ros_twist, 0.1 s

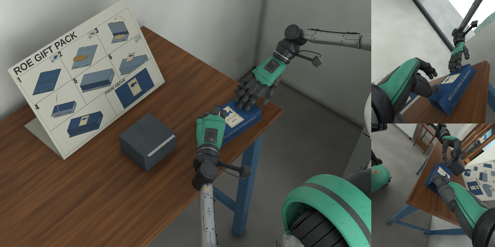R 567 -157 828, 0 14 -99, -12 98 14, 30, tips 55 104 74, 27 143 97, 4 153 102, -18 145 97, -40 123 85. L 534 52 894, 57 -54 -62, -44 43 -79, 22, tips 15 -28 124, 23 -65 125, 6 -65 125, -10 -40 66, -22 -39 60. Base. Camera -135 641 1953, 52 -37 -77, -58 -81 -1

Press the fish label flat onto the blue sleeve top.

right_twist: {linear: {x: 0.000, y: -0.002, z: 0.008}, angular: {x: 0.00, y: 0.00, z: 0.00}}
right_gripper: {position: 0.015}
right_thumb: {thumb_x: 0.000, thumb_y: 0.000, thumb_z: 0.000}
right_index: {index_x: 0.000, index_y: 0.000, index_z: 0.000}
right_middle: {middle_x: 0.000, middle_y: 0.000, middle_z: 0.000}
right_ring: {ring_x: 0.000, ring_y: 0.000, ring_z: 0.000}
right_little: {little_x: 0.000, little_y: 0.000, little_z: 0.000}
left_twist: {linear: {x: 0.005, y: 0.018, z: -0.038}, angular: {x: 0.00, y: 0.00, z: 0.00}}
left_gripper: {position: 0.022}
left_thumb: {thumb_x: 0.000, thumb_y: 0.000, thumb_z: 0.000}
left_index: {index_x: 0.000, index_y: 0.000, index_z: 0.000}
left_middle: {middle_x: 0.000, middle_y: 0.000, middle_z: 0.000}
left_ring: {ring_x: 0.000, ring_y: 0.000, ring_z: 0.000}
left_little: {little_x: 0.000, little_y: 0.000, little_z: 0.000}
cmd_vel: {linear: {x: 0.000, y: 0.000}, angular: {z: 0.00}}
